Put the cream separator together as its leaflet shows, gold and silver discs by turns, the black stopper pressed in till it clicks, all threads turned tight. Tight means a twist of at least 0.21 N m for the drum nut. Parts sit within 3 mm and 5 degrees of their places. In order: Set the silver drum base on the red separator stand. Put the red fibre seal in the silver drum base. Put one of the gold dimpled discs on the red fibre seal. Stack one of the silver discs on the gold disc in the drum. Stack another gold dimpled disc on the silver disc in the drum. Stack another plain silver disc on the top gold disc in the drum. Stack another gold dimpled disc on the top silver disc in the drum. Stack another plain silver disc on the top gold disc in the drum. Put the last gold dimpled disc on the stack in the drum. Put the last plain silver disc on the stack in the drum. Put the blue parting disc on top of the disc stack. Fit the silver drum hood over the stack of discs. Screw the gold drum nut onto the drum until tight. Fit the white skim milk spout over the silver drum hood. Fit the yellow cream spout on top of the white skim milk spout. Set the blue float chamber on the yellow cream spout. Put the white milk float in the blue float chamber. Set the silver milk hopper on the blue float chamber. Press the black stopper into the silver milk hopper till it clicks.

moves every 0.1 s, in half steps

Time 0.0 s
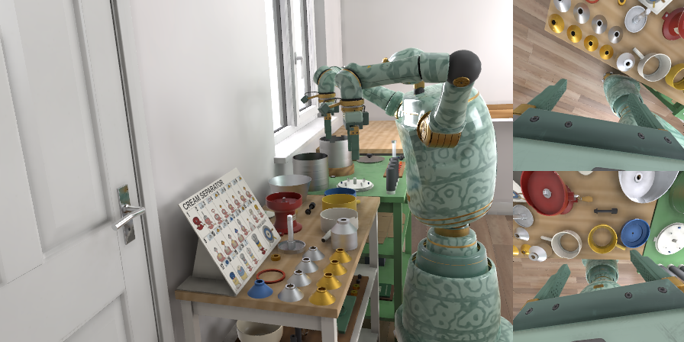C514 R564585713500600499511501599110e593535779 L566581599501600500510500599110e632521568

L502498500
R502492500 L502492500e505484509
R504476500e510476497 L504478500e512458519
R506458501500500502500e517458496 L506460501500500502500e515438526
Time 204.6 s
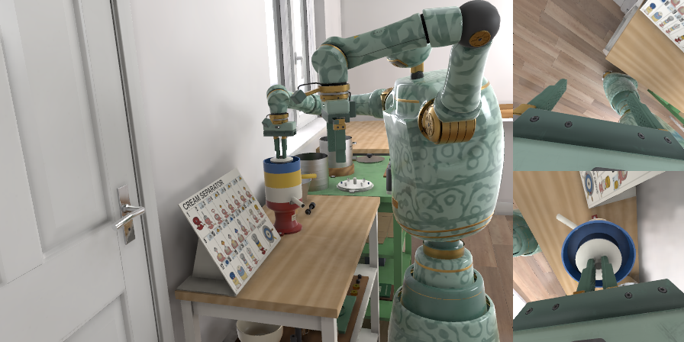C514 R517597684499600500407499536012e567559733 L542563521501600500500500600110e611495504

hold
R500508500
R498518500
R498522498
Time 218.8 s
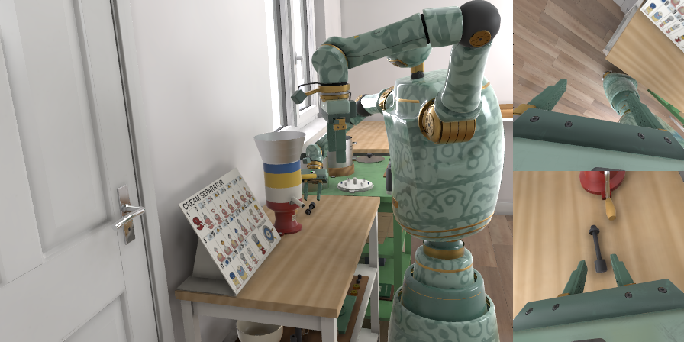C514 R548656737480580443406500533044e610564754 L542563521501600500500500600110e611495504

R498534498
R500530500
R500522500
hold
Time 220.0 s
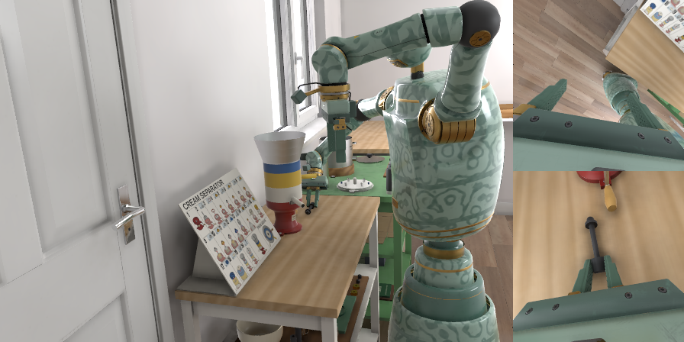C514 R547663737480580443406500533022e607568752 L542563521501600500500500600110e611495504

R500484500
R500468498502500500500
R499442492510496497500
R495418487519490496500
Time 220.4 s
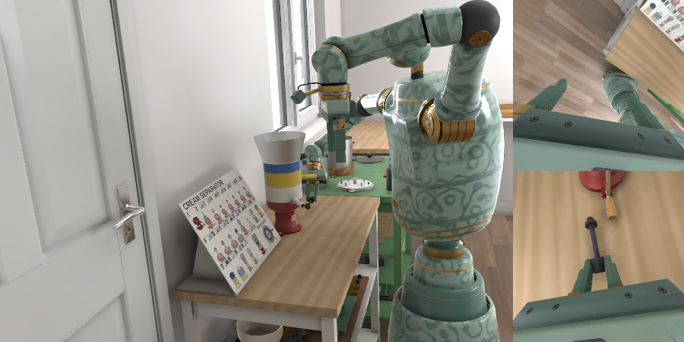C514 R547654736482583447405499531022e610563754 L542563521501600500500500600110e611495504

R492402481527484495500
R490398479531482493500
R490396481533484491500
R490396483533484491500
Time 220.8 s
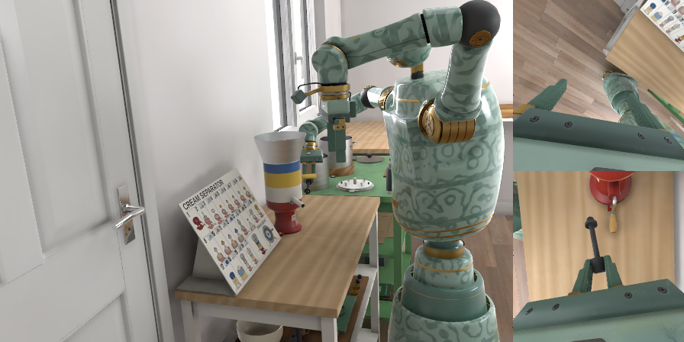C514 R545632732491594466402498520022e617555755 L542563521501600500500500600110e611495504

R490398483533484493500
R490398481533484493500
R490398481533484493500
R488398481533484493500
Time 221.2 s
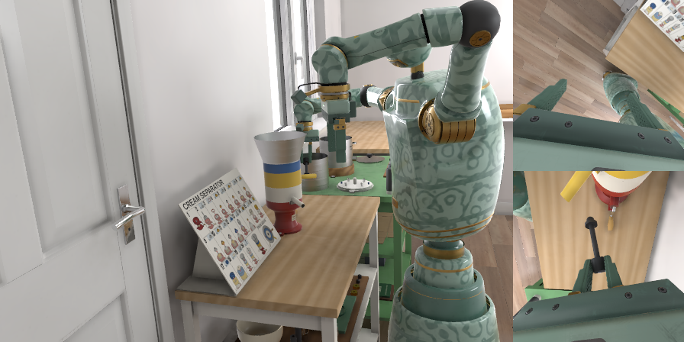C514 R543611728498599489400499508022e614554755 L542563521501600500500500600110e611495504

R488396481533484495500
R488396481532484497500
R486394478532484499500
R486392476532486499500e429468483
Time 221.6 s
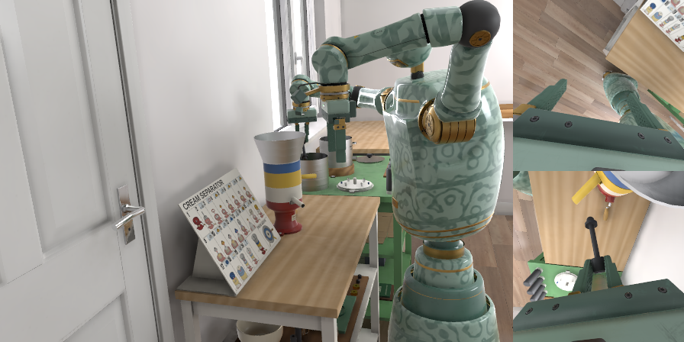C514 R540588724498599512400499497022e602554753 L542563521501600500500500600110e611495504

R486392476530486501500e438440479
R484390478530486501500e450418475 Le498498498
R486392480530486501500e461404470
R488396481530486503500e475396465
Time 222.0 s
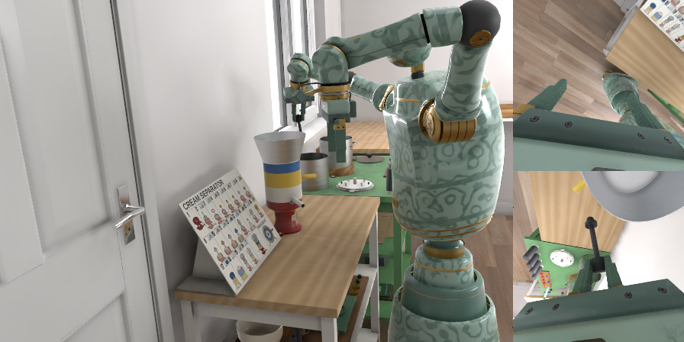C514 R537566720495594533401500486022e591538748 L542563521501600500500500600110e611495504

R488406483526488503500e488400463
R490420483520492504500e496412463
R490448483520490504500e497436470
R486472478521488506500e489454471
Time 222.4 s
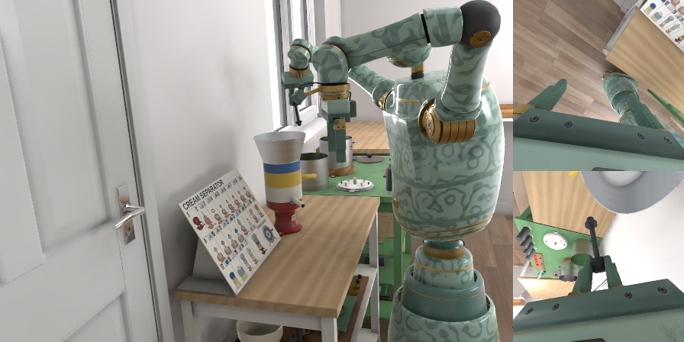C514 R534552716489587547402500478022e590520740 L542563521500600500500500600110e611495504

R477488465521490506500e477462465
R473492453519490506500e467460454
R466494440521488506500e460456444
R463496430523488508500e455454431
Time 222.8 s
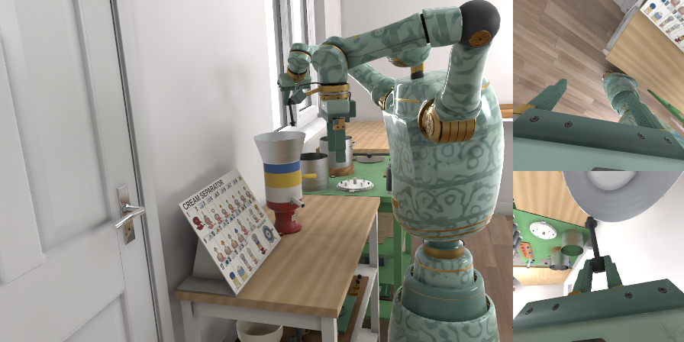C514 R527550705482578560404500471022e583511731 L542563521500600500500500600110e611495504

R458498423525486511500e455452415
R456496419527484511500e456454405
R459496427523486508500e463464412
R468504440517490508500
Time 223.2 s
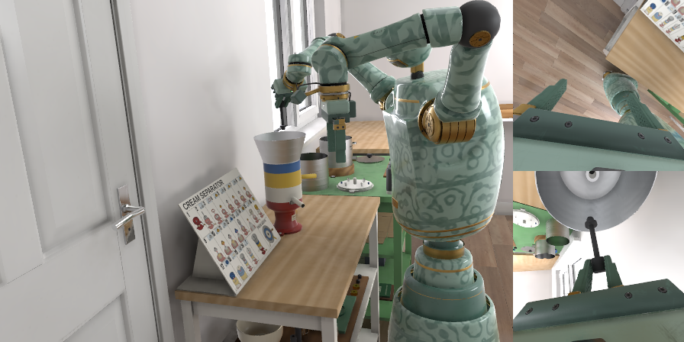C514 R518550689471564571408500462022e574501712 L542563521501600500500500600110e611495504

R480528460512492505500
R488554479506494505500
R495572491502498502500e469526489
R498578498
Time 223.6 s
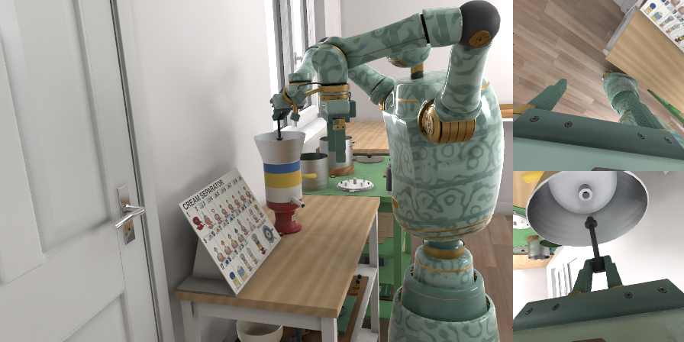C514 R516562685467560573409500459022e567505705 L542563521501600500500500600110e611495504

R502564498
R502542500
R502520500
hold
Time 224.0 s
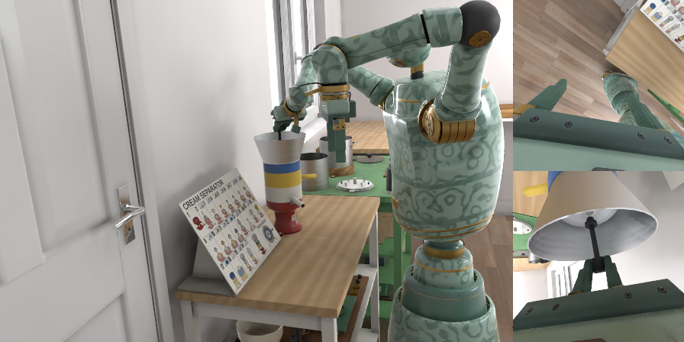C514 R516570685467560573409500459022e562509705 L542563521501600500500500600110e611495504

hold
hold
R500506500
R500514500498500500500
R502520500
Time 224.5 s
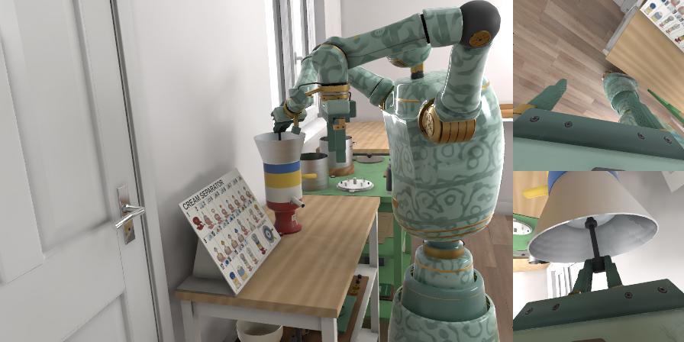C514 R516572684467560573409500459022e562510705 L542563521501600500500500600110e611495504

R502520500
R502518502
R500516502
R500516502
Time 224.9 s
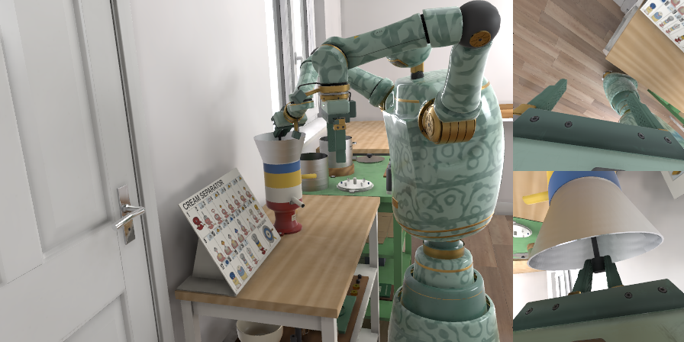C514 R516576685467561572409499459022e560513705 L542563521501600500500500600110e611495504

R500514504
R499520506498500500500
R497524508
hold
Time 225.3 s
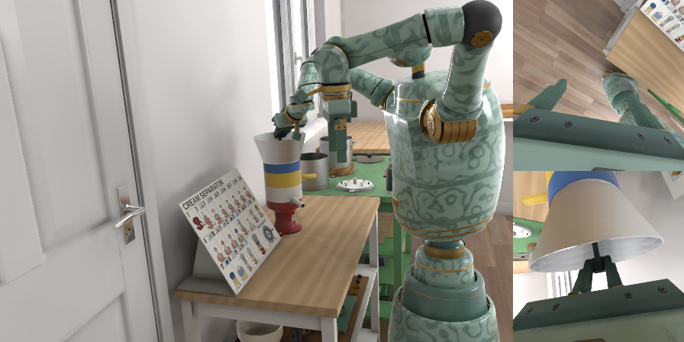C514 R516576684467560573409499459022e560513705 L542563521500600501500499600110e611495504

hold
hold
R497514506
R500506504
R500500504
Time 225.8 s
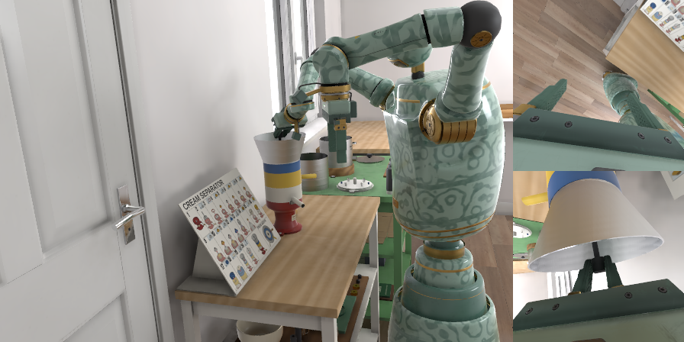C514 R516576684467560573409499459022e560513705 L542563521501600500500500600110e611496504

R502492500
R502490500
hold
hold
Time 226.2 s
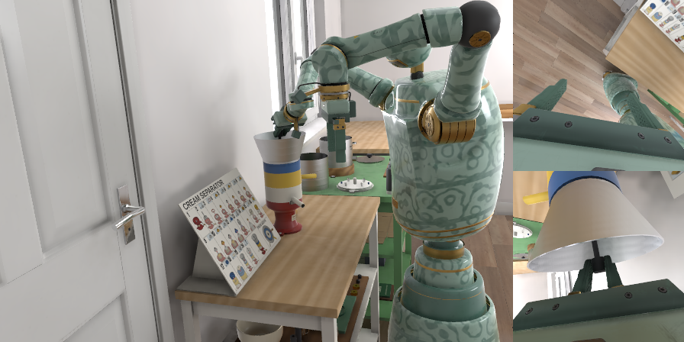C514 R516575685467561572409499459022e561513706 L542563521501600500500500600110e611496504

hold
R502500498
hold
R502502498
R502504498
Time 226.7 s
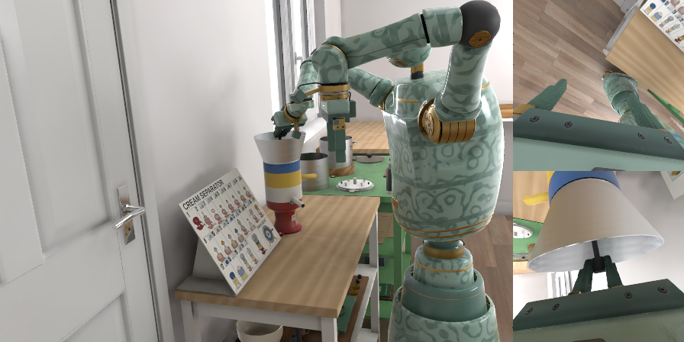C514 R516575684467561572409499459022e560513705 L542563521501600500500500600110e611495504

hold
R500500500500500500520
hold
hold
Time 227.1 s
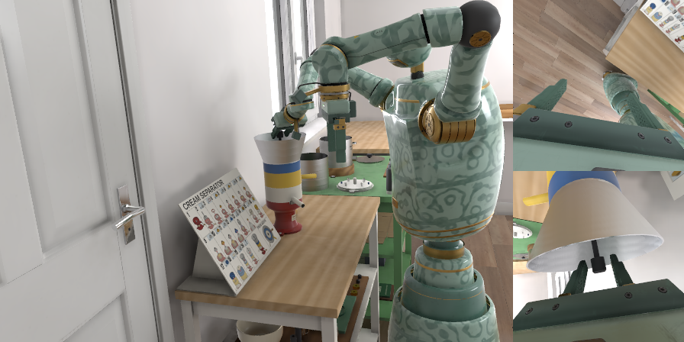C514 R516576684467561572409499459042e560513705 L542563521501600500500500600110e611495504

R502500500
R502498500
R505488494
R510476483
R520460462
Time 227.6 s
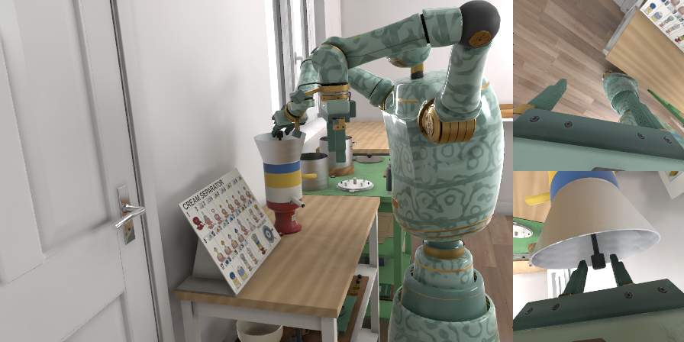C514 R517573683467561572409499459042e561511704 L542563521501600500500500600110e611495504

R528450441
R536462419e505460428
R544482406
R546492402
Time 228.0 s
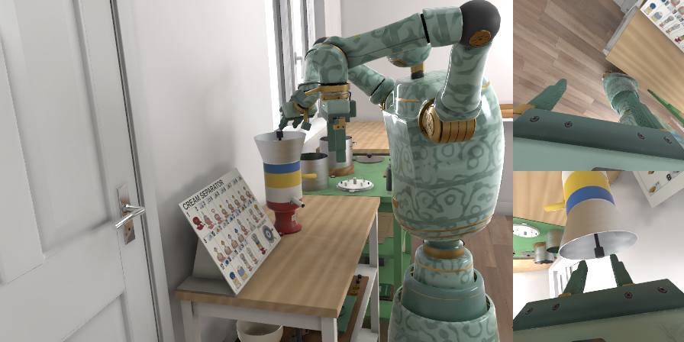C514 R523566669467561572409499459042e562504690 L542563521501600500500500600110e611495504

R546494402500500500500
R544494408e505490412
R541494416e513488415
R531496435
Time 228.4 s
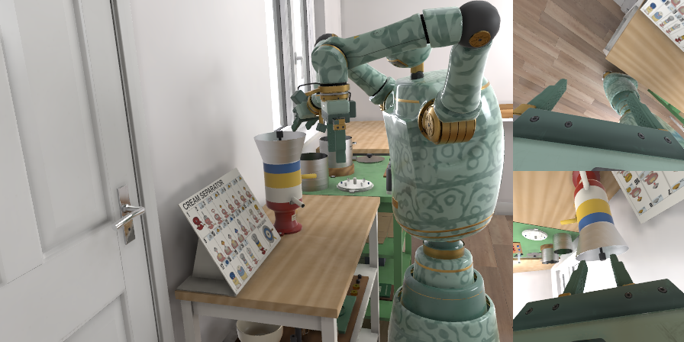C514 R533565647467561572409499459042e562502672 L542563521501600500500500600110e611496504

R520498460
R510500483
hold
hold
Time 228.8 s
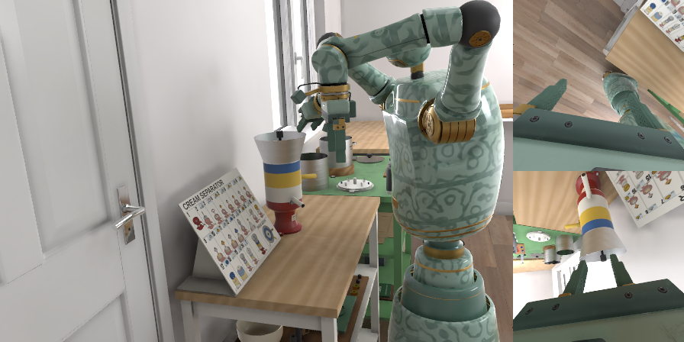C514 R536564641467561572409499459042e563502667 L542563521501600500500500600110e611495504

hold
hold
hold
hold
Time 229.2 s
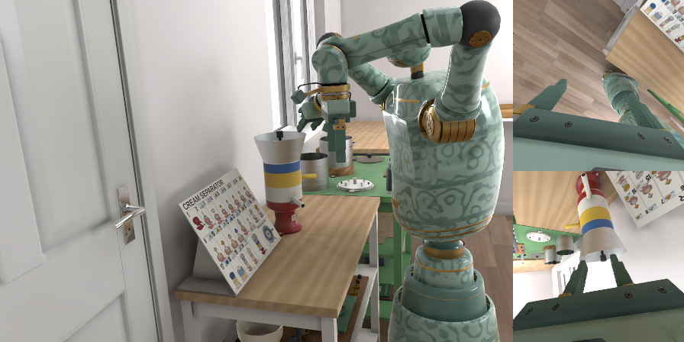C514 R536564641467561572409499459042e563502667 L542563521501600500500500600110e611495504

hold
hold
hold
hold
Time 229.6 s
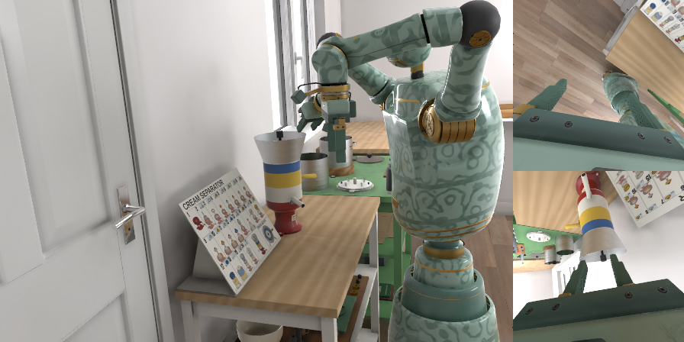C514 R536564641467561572409499459042e563502667 L542563521501600500500500600110e611495504

done
